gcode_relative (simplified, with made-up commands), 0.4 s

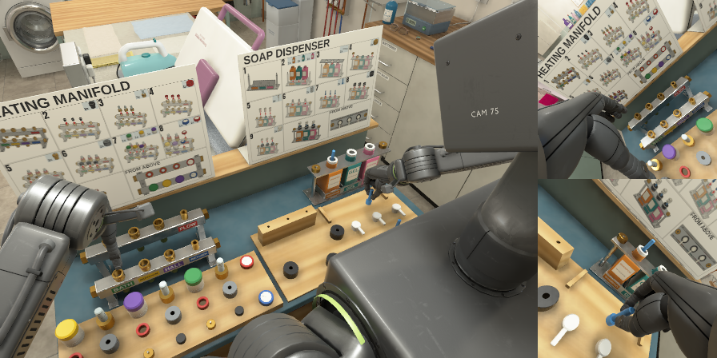R 431 -274 120, 0 0 -100, 100 0 0, 0, tips 13 31 105, 13 49 105, 5 37 57, -8 34 51, -18 34 46. L 401 347 332, 0 0 -100, -100 0 0, 81, tips 13 10 103, 18 -89 104, 3 -90 105, -11 -90 102, -24 -88 86. Base. Camera -13 275 794, 64 -33 -69, -46 -89 1

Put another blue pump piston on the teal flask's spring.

T1 G91 G1 X76.2 Y-23.1 Z40.3
